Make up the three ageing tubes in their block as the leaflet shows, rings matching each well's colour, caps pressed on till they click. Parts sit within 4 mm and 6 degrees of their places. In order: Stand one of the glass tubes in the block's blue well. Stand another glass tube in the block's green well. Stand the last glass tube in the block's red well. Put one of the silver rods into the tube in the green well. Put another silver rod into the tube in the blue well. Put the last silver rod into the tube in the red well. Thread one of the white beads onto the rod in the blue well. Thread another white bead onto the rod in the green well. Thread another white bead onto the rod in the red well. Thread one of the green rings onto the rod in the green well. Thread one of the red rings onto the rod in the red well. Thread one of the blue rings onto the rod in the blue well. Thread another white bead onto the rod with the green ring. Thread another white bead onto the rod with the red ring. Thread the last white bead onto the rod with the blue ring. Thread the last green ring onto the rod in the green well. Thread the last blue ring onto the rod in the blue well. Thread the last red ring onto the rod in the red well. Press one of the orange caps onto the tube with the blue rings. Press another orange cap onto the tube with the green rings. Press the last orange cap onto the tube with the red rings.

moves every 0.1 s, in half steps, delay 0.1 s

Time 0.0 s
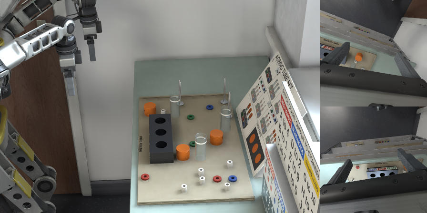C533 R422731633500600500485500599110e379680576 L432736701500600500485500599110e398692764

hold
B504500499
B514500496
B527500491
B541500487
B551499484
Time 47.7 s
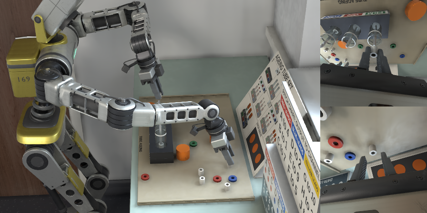C533 R556796608538592495513500599035e467732591 L495764663528596492529500596017e475713740

R500522500 L500540500
R499512499 L500526500
L500508500
hold
R500500500500500500471
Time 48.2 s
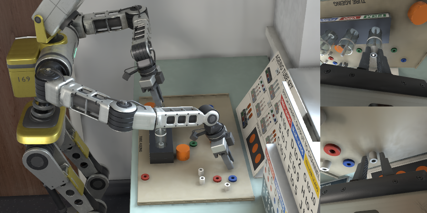C533 R556800608538592495513500599029e467735592 L496771663528596492529500596017e475717740

hold
hold
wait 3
L500500500500500500511
hold
hold
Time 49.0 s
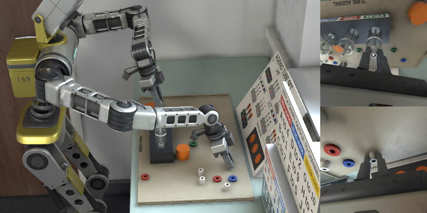C533 R556800608538592495513500599017e467735592 L496770663528596492529500596027e475717740

hold
R490486507 L506486503
R472464518 L516458510e496474510
R451446528 L535460525
R434440540e469458454 L559494540
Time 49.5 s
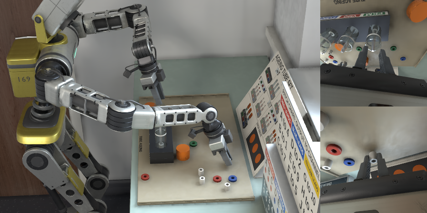C533 R554796610538592495513500599017e465732589 L497767664528596492529500596028e475715741

R426442546e471462461 L573532548500500500519
R423446549e472468468 L575554549
R421446549e474472472 L568564545
R419448550e475476477 L563570544
R419448550e480474484 L558574538
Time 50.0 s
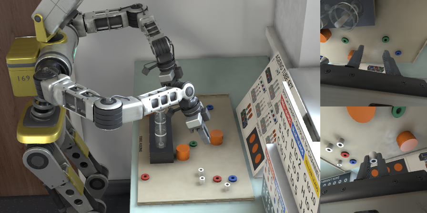C533 R535781621539592495513500599017e457723579 L514774676528596492529500596047e475720748

R418450552 L549576533
R418450552 L535570525
R418450552 L520558514
R419456550 L509540505
R422460550 L504518501
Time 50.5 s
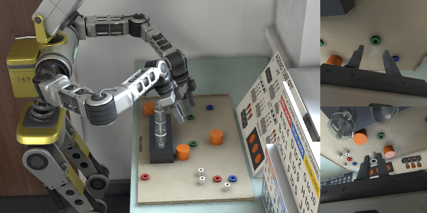C533 R513767635539592495513500599017e453717576 L526793684528596492529500596047e475731750

R432472543 L500504500
R446488534
R465498522
hold
R497502503
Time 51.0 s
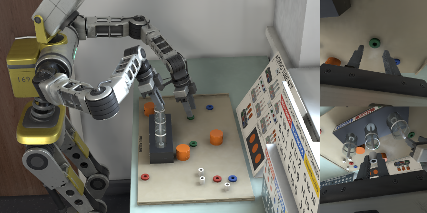C533 R497761644539592495514500599017e455713578 L526795684528596492529500596047e475733750

hold
hold
hold
R501506501 L499508501
R504512501 L499518501
R503518500 L499524501
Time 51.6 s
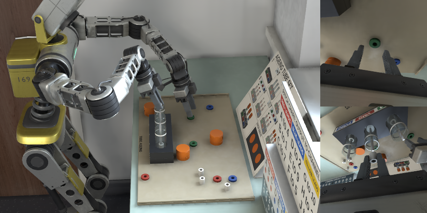C533 R496762645538592495513500599017e455713578 L526796684528596492529500596047e475733750

R501520499 L500522500500500500493
R500530500 L500518500
R500536500e503510500 L500512500e501500496
R500526500e500504497 L500506500
hold
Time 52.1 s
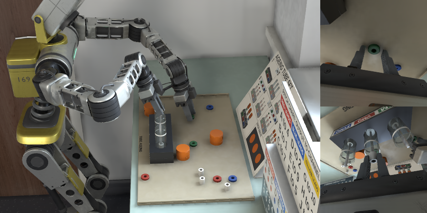C533 R497769645538592495513500599017e456716578 L526801684528596492529500596040e475735750

hold
L501500501500500500483
R500500500
hold
hold
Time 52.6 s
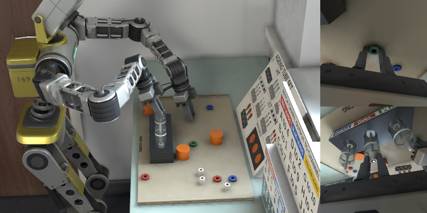C533 R497770645538592495513500599017e456716578 L526801684528596492529500596028e475735750

hold
L499500499500500500494
hold
L500500500
hold
R500500500500500500511
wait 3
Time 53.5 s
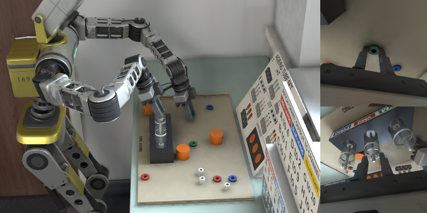C533 R497770645538592495513500599028e456716578 L526801684528596492529500596028e475735750

R501496499 L499494499
R512474487 L491466495
R526456470 L483436489
R545468447 L468416478
R563498428500500500519 L457410470e501446493
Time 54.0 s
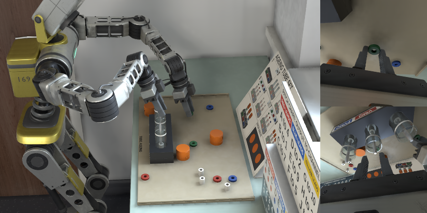C533 R500765642538592495513500599028e454715577 L524794683528596491529500596028e475732751

R572522419 L448410462
R569534419 L444414460
R567540423e486514486 L440416459
R566546425 L438420458
R566548425 L437430456
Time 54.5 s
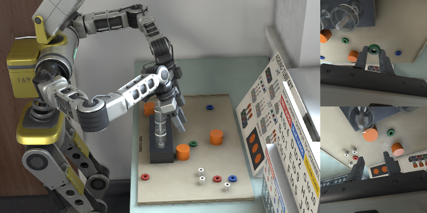C533 R517770622538592495513500599047e448719571 L510770673528596492529500596028e475718747

R563550425 L437444456
R565550426 L450476466
R565552429 L468508478
R561556433 L486516489
R555554439
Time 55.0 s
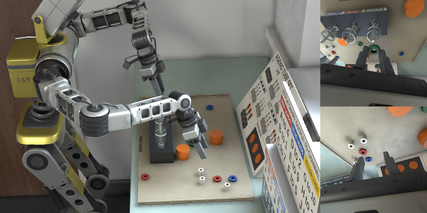C533 R535783601538592495513500599047e450725572 L496760664528596492529500596028e474712740

R541548454 L500502500
R528540471
R515526487
hold
hold
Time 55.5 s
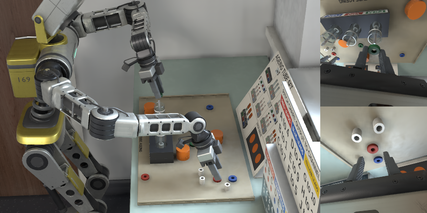C533 R544795590538592495513500599047e454730576 L496761663528596492529500596028e474713740

hold
hold
R500514503 L500520500
R500528503500500500493 L500538500
R500530503 L500546500
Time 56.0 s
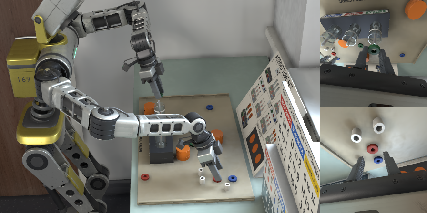C533 R544796591538592495513500599047e455731576 L496763663528596492529500596028e475713740

R499520501 L500538500e503514500
L499522501e501506501
R500502500 Le500498500
L500502500
R500502500500500500483
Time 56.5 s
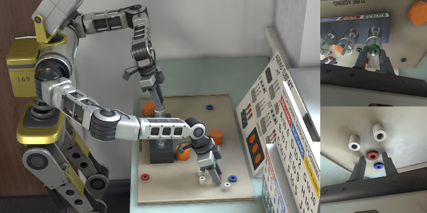C533 R544800591538592495513500599040e455732577 L496771664528596492529500596028e475717740

hold
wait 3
R500500500500500500496
hold
hold
L500500500500500500511
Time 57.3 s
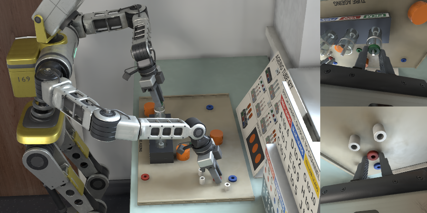C533 R544801591538592495513500599027e455732577 L496771663528596492529500596028e475717740

hold
hold
hold
R496482504 L506486506
R488450513 L517462514499502499500
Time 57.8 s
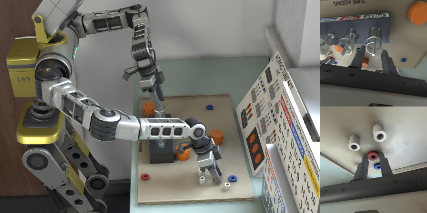C533 R544800591538592495513500599027e455732577 L496771664528596492529500596039e475717740

R475426529 L537458527498510496500
R460420545 L559482542500518494500
R449428559 L576510553498524493508
R442436569 L579528556496528493500
R437444575e483468489 L575538555494528492500
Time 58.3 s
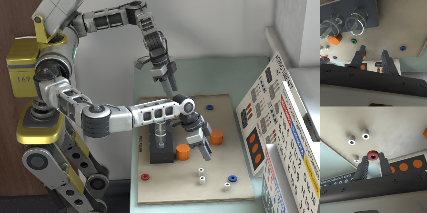C533 R535782602539592495513500599027e450725572 L510766673531594486542500591047e475716749

R433448577e487470493 L572544552494526492500
R430454577 L572546552497526492500e491532544
R431458578 L571548551497528492500e492532534
R433460579 L569550549494528492500e494538527
R431462581 L569552549493528493500e492542523
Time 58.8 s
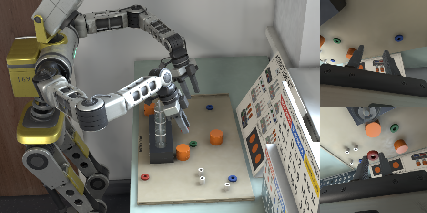C533 R517769622539592495513500599027e447718571 L529778687532591474564500577047e473726762

R431464581 L566550546493526493500
R433470579 L559550542496524493500
R441480568 L548548534497520494500
R453496552 L533544523497512497500
R471506533 L519532515
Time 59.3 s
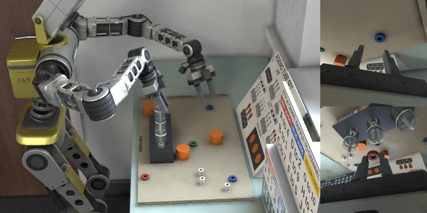C533 R500761642539592495513500599027e453713576 L545792698529588463579500561047e472737763

R488506516
hold
hold
L500500500
R500508500 L500508500
R500522500 L500522500
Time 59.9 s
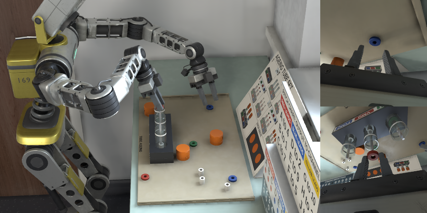C533 R497762645538592495513500599027e455712579 L546795700529588462579500561047e472740763

R500536500 L499530499500500500493
R500540500 L499526499
R500532500 L500514500
L500506500
hold
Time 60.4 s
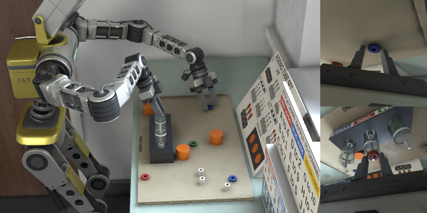C533 R497770645538592495513500599027e456716578 L546800700529588462579500561040e472743762

R499500501500500500505
L500500500500500500483
R500500500
hold
hold
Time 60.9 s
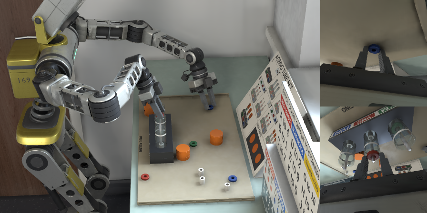C533 R497770645538592495513500599028e456716578 L546801699529588462579500561026e472743762

hold
hold
R500500500500500500511
hold
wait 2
R508490488 L491490486
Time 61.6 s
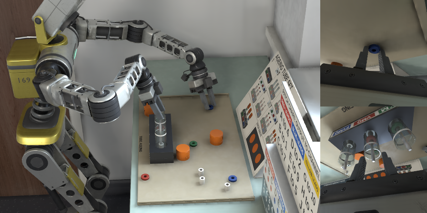C533 R497770645538592495513500599039e456716578 L546801699529588462579500561025e472743762

R525476471 L474474461500502500500
R541476451500502500500 L459458436500504500500e504470496
R555492431500504500500 L449448421500506500500
R563510419500506500497 L446446415500506500500
R566522416500506500500 L443448415500508500500
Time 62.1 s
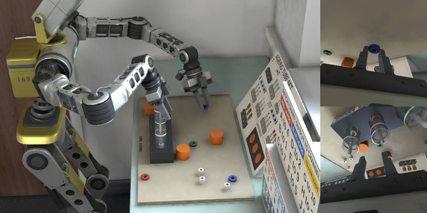C533 R505766635538592494515500599039e451716574 L538792688528588461581500559025e473738760

R566526419499506499500 L443446415500508500500
R565528421499506499500 L444444417500508500500
R565530421501506499500 L446444415500508500500e510462452
R565532421501506499500e499506499 L446446415500508500500
R563532422499506499500e509506505 L443448415499508501500
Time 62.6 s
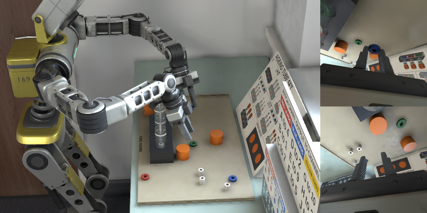C533 R523773613538592493520500598036e447721570 L523778665526588460585499553025e475730751

R565530423499506499500 L443448415499508501500
R565536423499506499500 L444450414500508500500
R565538423499506499500 L443452412500508500500
R560538428500506500500 L443458412500506500500
R556538432501504499500 L443466415500506500500
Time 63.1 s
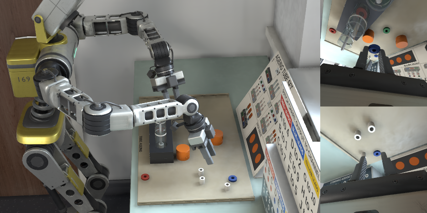C533 R540783592537592490526500597036e452725573 L508764642523588458588500547025e475721734

R548538444500504497500 L451482426500506500500
R536536460 L465506447
R522526480 L479516469
R510512493
L499502499
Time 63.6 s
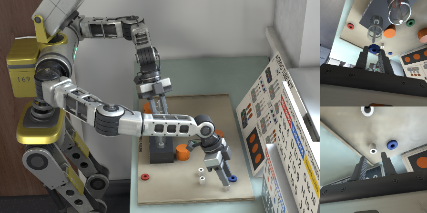C533 R551792578537592489528500596036e459730580 L496762625521588457590500544025e472720719

R501500501
hold
hold
R500518503 L499514501
R500536503500500500492 L497530503e503508503
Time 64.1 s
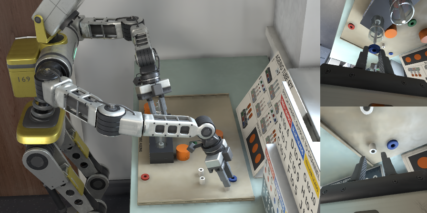C533 R551793578538592489528500596036e459731581 L496762625521588457590500544025e472720719

R500538503 L500538503
R500524503 L501536501
R500512500 L499524501
hold
L500500500
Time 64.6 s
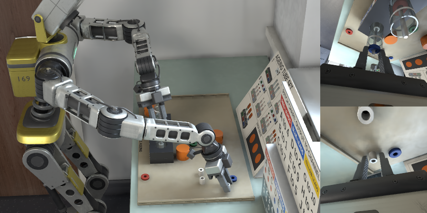C533 R551800579537592489528500596028e460733582 L496770625521588457590500544026e473723720

R499500501500500500472
hold
hold
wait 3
L500500500500500500513
hold
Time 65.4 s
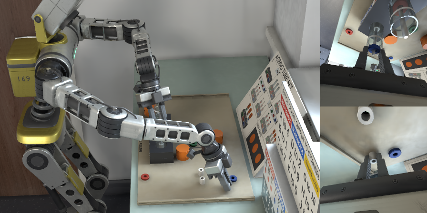C533 R551800579537592489528500596016e460733582 L496770625521588457590500544027e473723720

hold
hold
R492488512 L504486504
R478466532 L514460514500502500500
R463452556 L533444529500504500500
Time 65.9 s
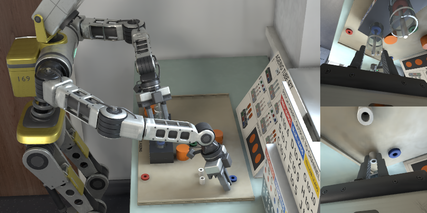C533 R550799580537592489528500596016e459733581 L496769626521588457590500544039e473723720

R452450573 L551446545500506500500
R447452582 L564456558500506500507
R444456585 L569464563500506500500
R443458586 L571472565500508500500
R441458588 L574480565500508500500e504494528
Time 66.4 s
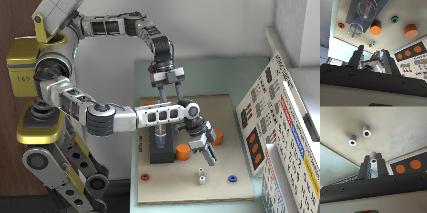C533 R538786599538592489528500596016e452726574 L510756638519588456592500539046e474719729

R443458589e502472504 L572486563500506500500
R444460588 L568490562499506499500
R443460589 L556500551
R443462589 L543514539500502500500
R443462589 L525516521
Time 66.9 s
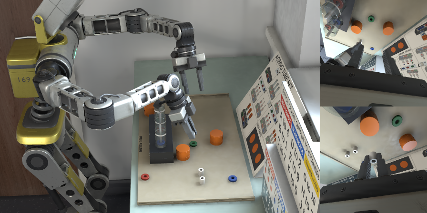C533 R523775622538592489529500596016e453719575 L528753654516588454594500534046e475720734

R443462589 L510508510
R443464589
R443466589
R443468586
R444472585
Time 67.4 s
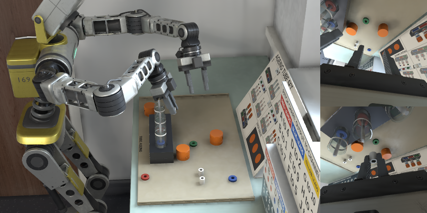C533 R507765646538592489529500596016e461713584 L531755657516588455594500533046e475721735

R451480575e531474557
R462494558e524480548
R477504536
R490504516
hold
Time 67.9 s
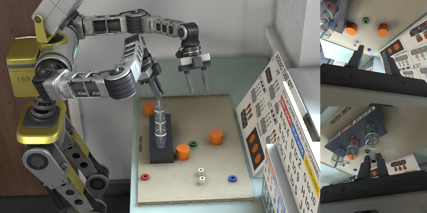C533 R496761663538592489529500596016e468708597 L531755657516588455594500533046e475721735

hold
R501514499
R503530500
R503542500
R500540500
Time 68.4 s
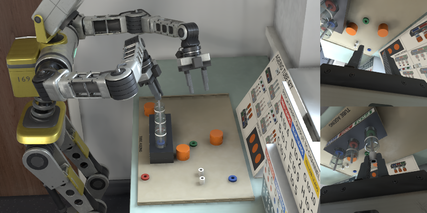C533 R496764663538592489528500596016e469710598 L531755657516588455594500533046e475721735

R500526500
hold
hold
hold
R499500499500500500512
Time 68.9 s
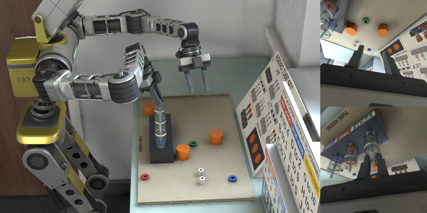C533 R496770664538592489528500596016e469713598 L531755657516588455594500533046e475721735

hold
hold
hold
R504484493
R512460481
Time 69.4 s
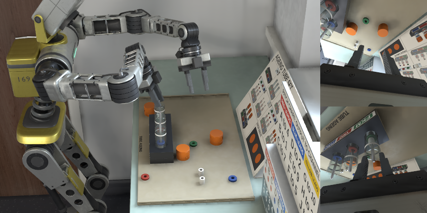C533 R496770663538592489528500596028e469713598 L531755657516588455594500533046e475721735

R523452458500496500500
R535466434500492500500
R545488415500490500508
R549506411500488500500
R547518410500488500500
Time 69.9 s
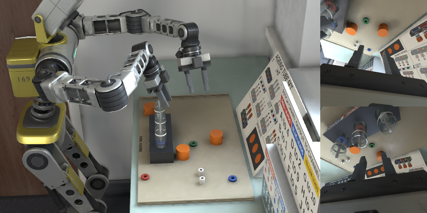C533 R504762648538592491523500597036e461711586 L531755657516588455594500533046e475721735

R547522410500488500500
R547526413500488500500
R547530413500488500500e462516467
R546534414499488499500
R545536415499488499500
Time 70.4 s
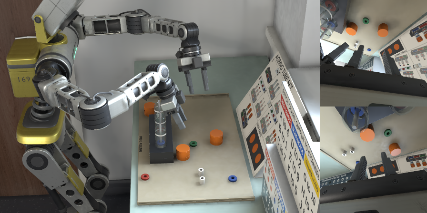C533 R517769624538592496511499599036e449718572 L531755657516588455594500533046e475721735

R542544418500488500500
R542550421500490500500
R539556430500490500500
R532562440499490499500
R523564456499492499500
